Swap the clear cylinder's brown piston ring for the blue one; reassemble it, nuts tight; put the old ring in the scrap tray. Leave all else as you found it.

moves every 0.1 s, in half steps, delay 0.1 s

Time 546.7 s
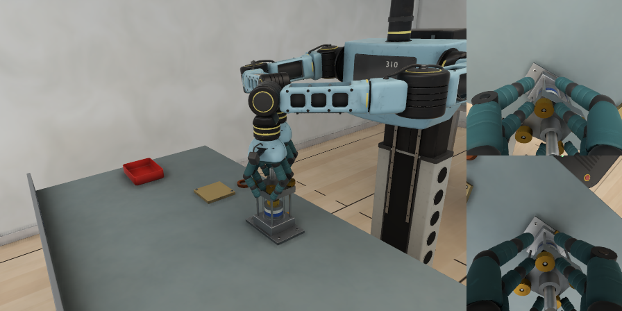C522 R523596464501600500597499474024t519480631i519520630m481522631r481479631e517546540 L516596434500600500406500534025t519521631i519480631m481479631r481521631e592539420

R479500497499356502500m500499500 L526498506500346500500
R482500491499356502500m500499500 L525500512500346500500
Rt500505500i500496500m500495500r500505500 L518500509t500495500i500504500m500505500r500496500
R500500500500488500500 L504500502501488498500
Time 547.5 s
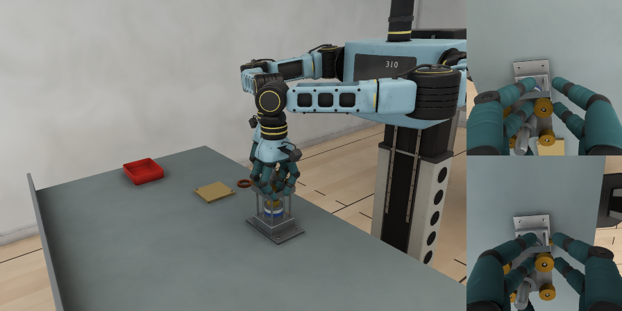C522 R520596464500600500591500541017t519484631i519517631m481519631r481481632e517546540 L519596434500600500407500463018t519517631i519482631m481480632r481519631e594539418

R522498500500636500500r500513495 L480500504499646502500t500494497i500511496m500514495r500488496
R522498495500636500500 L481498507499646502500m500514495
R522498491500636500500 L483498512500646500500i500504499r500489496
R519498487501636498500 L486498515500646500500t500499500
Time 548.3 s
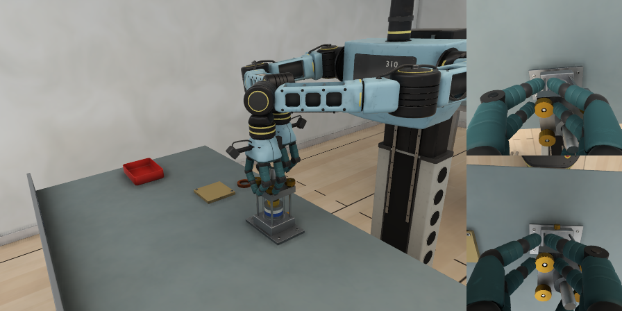C522 R526596462500600500555500416004t519488628i519508627m481519631r481483631e518547538 L514596437500600500457501590003t519511629i519492628m481482631r481518631e589540425

Rm500502500
Ri500505501m500502500 Li500495501r500502500
Rm500501500
Rt500499500 Lr500500501
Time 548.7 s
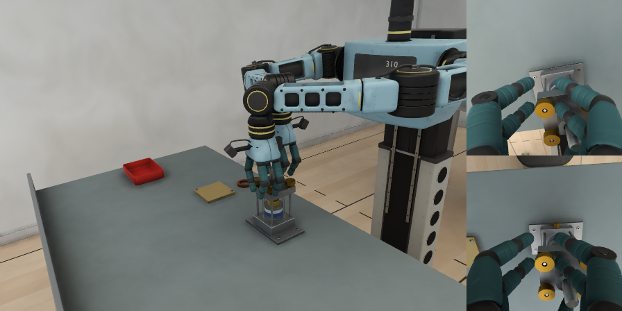C522 R526596462500600500550500414025t519480631i519520631m481521631r481479631e518547538 L513596437500600500463501593025t519521631i519480631m481479631r481521631e589540425

hold
Lr500499500
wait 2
R497500505500458500500 L507498495499454502500
R492500512500414500500 L511498490499408502500
R489498515500382500500 L516498485499372502500
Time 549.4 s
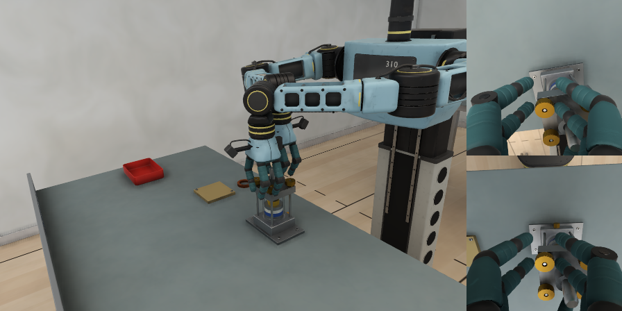C522 R526596462500600500555500416026t519479631i519521631m481521631r481479631e518547538 L513596437500600499458501591026t519521631i519479631m481479631r481521631e589540425

R485498513500370500500 L519500487502360501500
R484498510500366500500 L523500489502356501500
R481500507500366500500 L525500494500356500500
R481500502500366500500 L525498499500354500500
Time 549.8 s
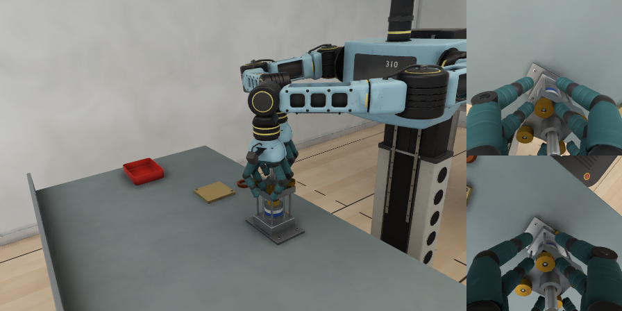C522 R523596464500600500596500471026t519479631i519521631m481522631r481479631e517546540 L516596434500600500408500538026t519521631i519479631m481479631r481521631e592540421

R481500498499364502500 L525498503500354500500e515492483
R481498493499364502500 L525498508500354500500
R485498490499378502500t500505500i500495500m500495500r500505500 L522498510500370500500t500496500i500504500m500501500r500495500
R495498497500452500500 L511498505500448500500m500499500
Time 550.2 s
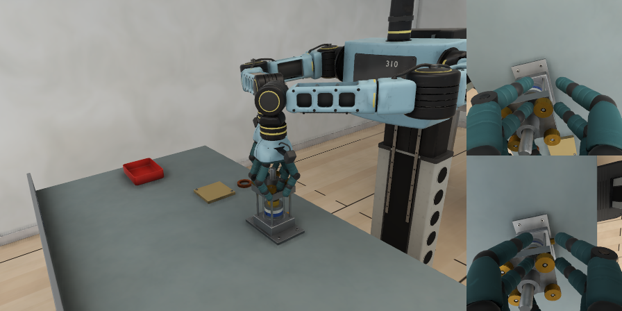C522 R520596464500600500589500545026t519479631i519521631m481522631r481479631e517545540 L520596434500600499409499458026t519521631i519479631m481479631r481521631e595539417

R506500505500536500500 L496498498501538498500t500496500i500504500m500499500
R515500510500602500500t500501499i500498499m500497499r500502499 L487500494501608498500t500499499i500503499m500504499r500497499
R523500509500630500500t500505498i500492497m500490497r500509497 L480500495501640498500t500495498i500509497m500512497r500491496
R524498505500640500500t500509496i500486494m500483493r500516493 L479500499500650500500t500490496i500516493m500519493r500483492
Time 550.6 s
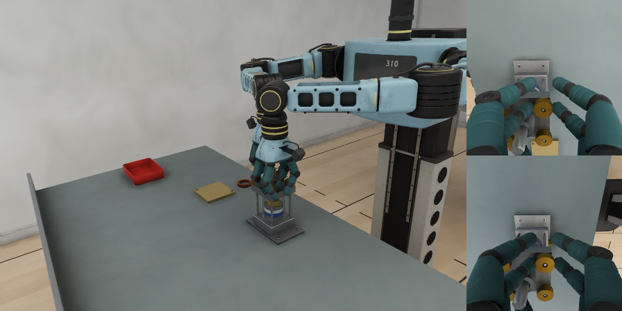C522 R520596464500600500588500547017t519484631i519516631m481520631r481482631e517545540 L520596434500600500410500456018t519517631i519483631m481478631r481518631e595538417

R524498500500642500500t500511495i500483492m500479491r500519491 L479498503500654500500t500488495i500519491m500522491r500478490
R524498496500644500500i500487494m500479491r500519491 L480498508499654502500i500514493m500522491
R524498492500644500500t500503499i500495498m500481492r500517493 L482498514499654502500t500496499i500507497r500479491
R521498488500644500500t500492504i500512505m500497500r500501501 L485498517500654500500t500502502i500497502m500512496r500488496
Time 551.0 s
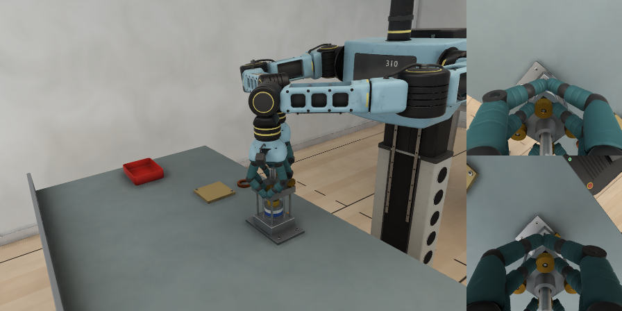C522 R524596464500600500595500470000t519492627i519504626m481519631r481484630e517546540 L516596434501600500408501539000t519509627i519497625m481481630r481517630e592539421

R516498485500630500500t500487504i500517505m500502500r500495501 L492498521500638500500t500506502i500493503m500507498r500493497
R507498495500554500500m500502500r500495501 L501498512500558500500t500507502i500491504m500504499r500495498
R500498504500468500500i500510502r500496500 L508498497499466502500t500508502i500488504m500500501r500500499
R492498512500400500500 L513498486500396500500t500508502i500488503m500497500r500503500
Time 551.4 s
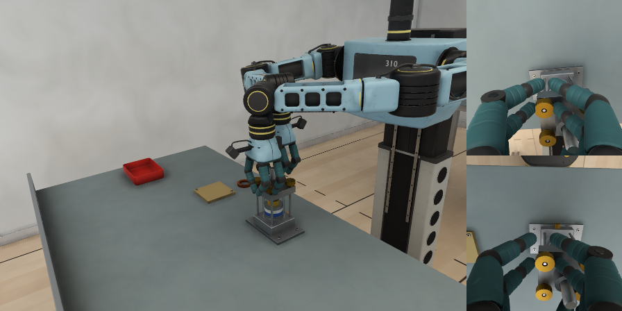C522 R526596462500600500555500416019t519481631i519517630m481521631r481480631e518547538 L514596437500600499456501590005t519513629i519492628m481482630r481518631e590539424

R485498513500370500500r500500499 L519498484500362500500i500490502m500497500
R481498511500360500500r500501500 L522498486500350500500i500494501
R480498508500358500500 L527498491499348502500
R480500504500358500500 L528500498499346502500
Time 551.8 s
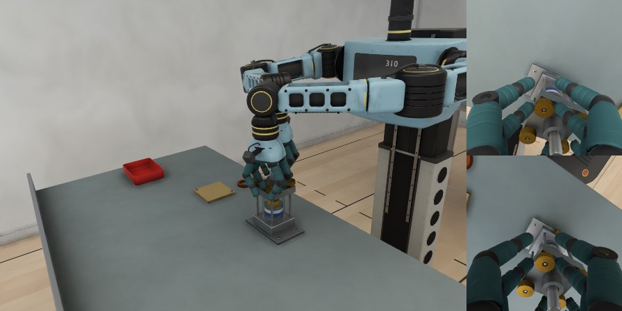C522 R524596464500600500593500464026t519479631i519521631m481521631r481478631e517546540 L516596434500600500410500544024t519521631i519480631m481479631r481521631e591539422

R480500499500358500500 L528500502500346500500
R481500493499358502500 L525500508502346501500
R484498492499370502500t500505500i500496500m500495500r500505500 L522498510502362501500t500495500i500504500m500504500r500496500
R495498497499444502500 L511498505500440500500
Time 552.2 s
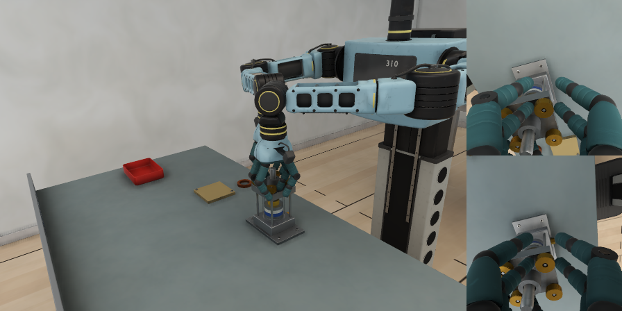C522 R520596464501600500590499543026t519479631i519521631m481521631r481479631e517545540 L520596434500600499408500460025t519521631i519479631m481479631r481521631e595539417

R506498505500528500500i500496500m500499500 L499498497500530500500i500504500r500496500
R514500509500592500500t500501500i500498500m500496499r500504499 L487498494501600498500t500499499i500502499
R518500509500622500500t500504498i500492497m500489496r500511496 L481498493501632498500t500496498i500508497m500509497r500491497
R522500506500632500500t500509496i500486494m500482493r500518492 L479498497500642500500t500491496i500515493m500517493r500484493
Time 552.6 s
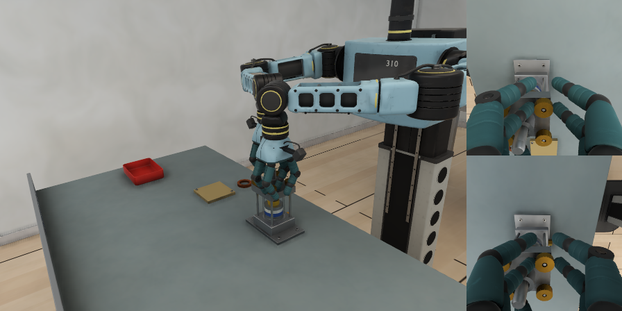C522 R520596464500600500587500549017t519484631i519517631m481520632r481481632e517545540 L520596434500600500411500454017t519516631i519483631m481480631r481518631e595539417

R524498500500634500500t500510495i500484493m500480492r500519492 L479500501499644502500t500488495i500519491m500523490r500479490
R524498496500636500500t500507497i500489495 L480500508499646502500i500514494r500479491
R523498493500636500500t500502499i500496498m500481493r500517493e503500488 L482498514499646502500t500496498i500507497m500520491r500480491
R520498490500636500500t500492504i500511505m500496500r500501500 L485498517500646500500t500502501i500498502m500512496r500489496
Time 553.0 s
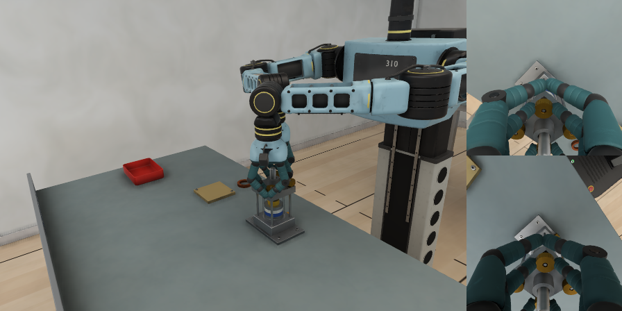C522 R523596464500600500597500476000t519492627i519505626m481519631r481483631e517546540 L516596434500600500405500532000t519508627i519496625m481482630r481517630e592539421

R519498489501630498500t500486504i500517505m500502500r500495500 L488498516500640500500t500505502i500493503m500507498r500494498
R516498494501594498500i500516505m500503500r500494500 L495498515500602500500t500507503i500491504m500504499r500496499
R512498499500552500500m500503500r500495500 Lt500509503i500487504m500498500r500501500
Rm500503500r500497500 L507498508499524502500t500509502i500487503m500496500r500503500
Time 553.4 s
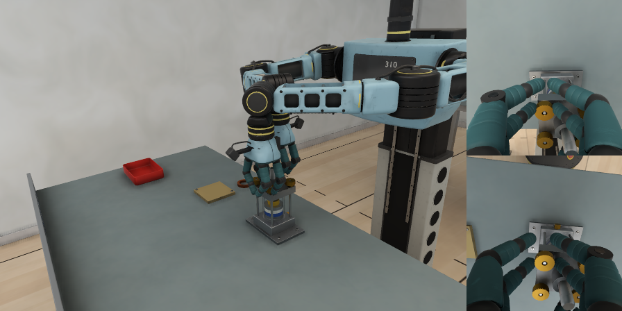C522 R526596462500600500558500419021t519481631i519517630m481520631r481480631e518546538 L513596436500600500453500588005t519512629i519491628m481483630r481518630e589540425

Rm500501500r500499500 Lt500507501i500490502m500496500r500504500
Rr500501500 Lm500497501r500504501
Rr500501500 Lr500502501
hold
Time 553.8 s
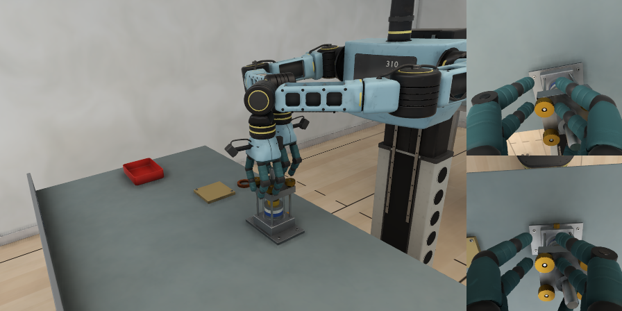C522 R526596462500600500551500414027t519478631i519521631m481523631r481477631e518546538 L513596437500600500463500593026t519521631i519480631m481478631r481522631e589540425

hold
Lm500501500
hold
R502498501
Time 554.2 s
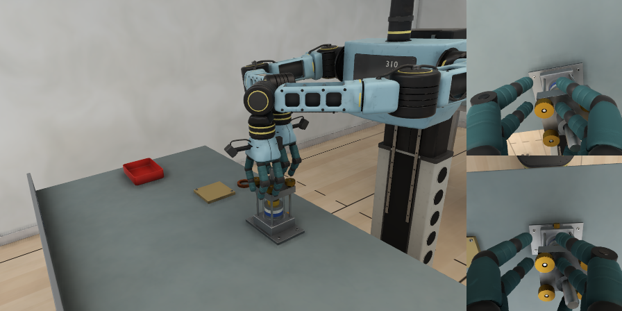C522 R526596462500600500551500414027t519478631i519521631m481523631r481478631e518546538 L513596437500600500463500593027t519522631i519479631m481478631r481523631e589540425

hold
R502490501 L504490500
R502476501 L504476500
R504462502497492501500t500488500i500512500m500511500r500488500 L507458499500490500500
R503452504495478502500t500487500i500514500m500513500r500487500 L512444499500472500500
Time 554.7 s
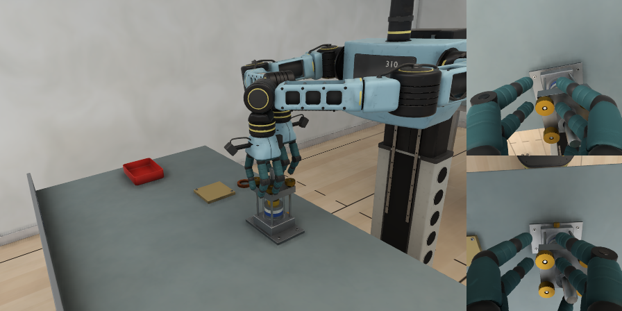C522 R526594462500600500551500414028t519478631i519522631m481523631r481478631e518546538 L513594437500600500463500593027t519522631i519479631m481478631r481523631e590539424

R495458520492462503500i500512500 L527442495500456500500
R483472541489446504500 L549454490500444500500
R472488562487434505500 L568466484500438500500
R465500578486424506500 L578476480500436500500e558482435
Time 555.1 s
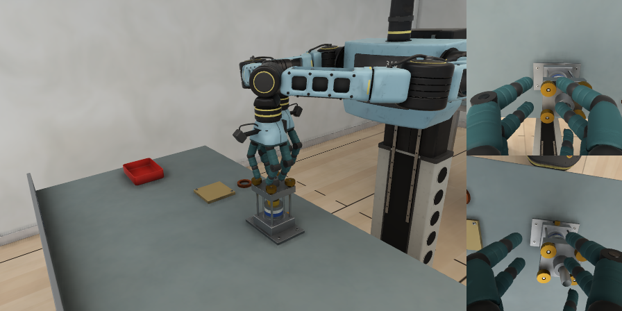C522 R524588465499600495569497428053t519465631i519534631m481535631r481466631e516543542 L518586436499600499441500581027t519522631i519479631m481478631r481523631e592535421

R460508587486420506500 L584478478501436498500
R459510589486418506500 L586480479501434498500
R459510591486416506500 L586482479501434498500
R459512591485416508500 L586482477501434498500
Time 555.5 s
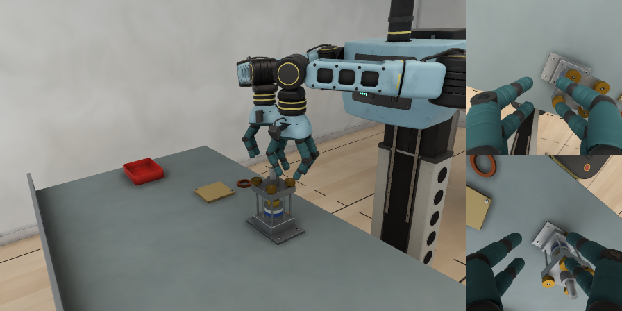C522 R518589479500599485594495466053t519465631i519535631m481535631r481465631e514545560 L531582432499600499416500554027t519522631i519479631m481478631r481523631e603532410

R461516590483414507500 L586482477501436498500
R462522588483414507500 L586482477501436498500
R464534589478428505500 L586480479501434498500
R464548589465450499500 L584480478501434498500
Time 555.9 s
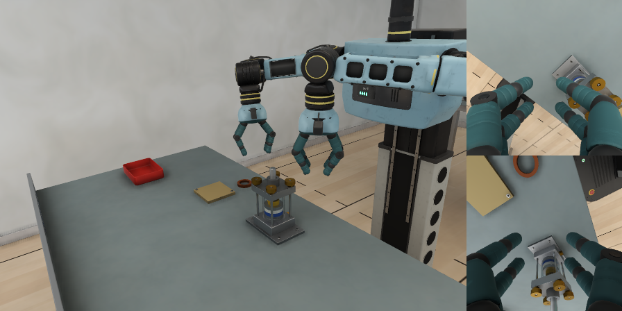C522 R511592493506597477599497513053t519465631i519535631m481535631r481465631e517547580 L545579428499600499402499520027t519522631i519479631m481478631r481523631e615531402

R468564591451470492500 L584482478501434498500
R470578590440486487500 L584482478501434498500
R471586588435496482500 L586480479501434498500
R473592585433500481500 L586480477501436498500
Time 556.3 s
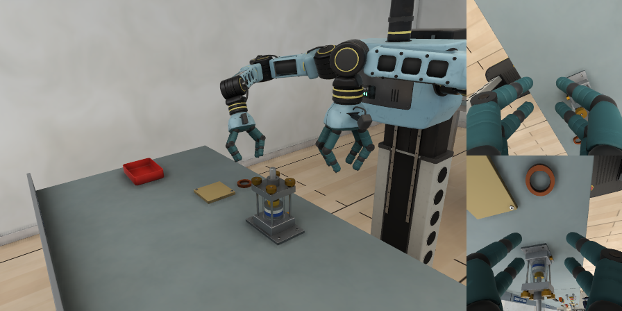C522 R506603507517586453595498532053t519465631i519535631m481535631r481465631e527549600 L558576425499600499401499483027t519522631i519479631m481478631r481523631e627530397

R474584574441504485500 L585482476501436498500
R477568558454504489500 L583482475501436498500
R484546539469504494500 L577484479501440498500
R494524522483502498500 L567486481501448498500
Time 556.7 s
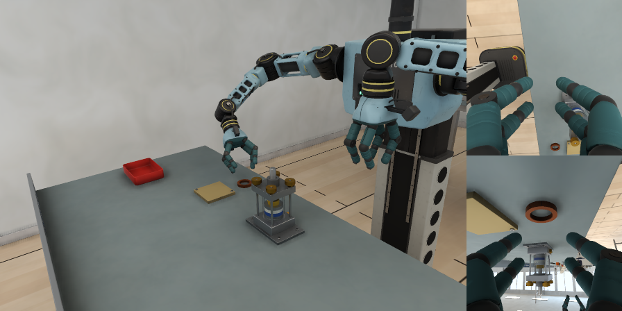C522 R502615518525565428595499531053t519465631i519535631m481535631r481465631e535548609 L571573421499600499414499449027t519522631i519479631m481478631r481523631e640530394

L551490487501462498500
L530494492
hold
hold
